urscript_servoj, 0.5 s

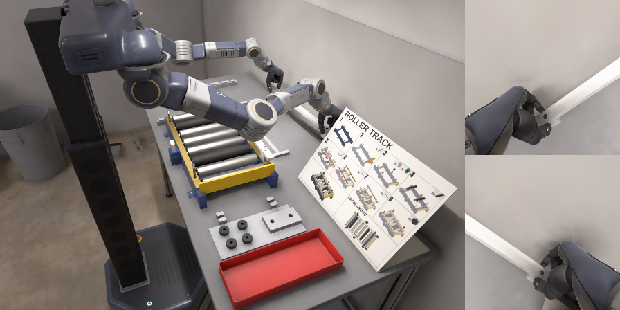R joints 13 67 -68 40 43 -50 26, 729 -130 113, 1 0 -100, 100 7 1, 8, tips 16 30 124, 16 63 125, 7 43 65, -10 41 57, -21 40 52. L joints 30 62 -64 51 39 -55 23, 702 260 114, 0 1 -100, -100 -7 -1, 9, tips 15 -29 124, 15 -62 125, 7 -44 65, -10 -40 58, -21 -41 52. Torso joints 639. Base. Camera 15 -963 794, 28 74 -61, 93 -37 -1
servoj([0.2282, 1.1688, -1.1937, 0.6977, 0.7560, -0.8738, 0.4581]) # right
rq_move(233) # right
set_thumb([0.016, 0.030, 0.124]) # right
set_index([0.016, 0.063, 0.125]) # right
set_middle([0.007, 0.043, 0.065]) # right
set_ring([-0.010, 0.041, 0.057]) # right
set_little([-0.021, 0.040, 0.052]) # right
servoj([0.5244, 1.0803, -1.1231, 0.8921, 0.6749, -0.9586, 0.3929]) # left
rq_move(231) # left
set_thumb([0.015, -0.029, 0.124]) # left
set_index([0.015, -0.062, 0.125]) # left
set_middle([0.007, -0.044, 0.065]) # left
set_ring([-0.010, -0.040, 0.058]) # left
set_little([-0.021, -0.041, 0.052]) # left
set_torso([0.639])
set_base([0.000, 0.000, 0.0000])

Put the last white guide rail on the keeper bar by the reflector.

servoj([0.2309, 1.1787, -1.1886, 0.7061, 0.7630, -0.8912, 0.4535]) # right
rq_move(255) # right
set_thumb([0.017, 0.051, 0.117]) # right
set_index([0.019, 0.043, 0.118]) # right
set_middle([0.007, 0.045, 0.063]) # right
set_ring([-0.010, 0.043, 0.056]) # right
set_little([-0.022, 0.042, 0.051]) # right
servoj([0.5294, 1.0940, -1.1293, 0.9017, 0.6887, -0.9731, 0.3950]) # left
rq_move(255) # left
set_thumb([0.017, -0.051, 0.117]) # left
set_index([0.019, -0.042, 0.118]) # left
set_middle([0.007, -0.045, 0.063]) # left
set_ring([-0.011, -0.041, 0.057]) # left
set_base([0.000, 0.000, -0.0001])
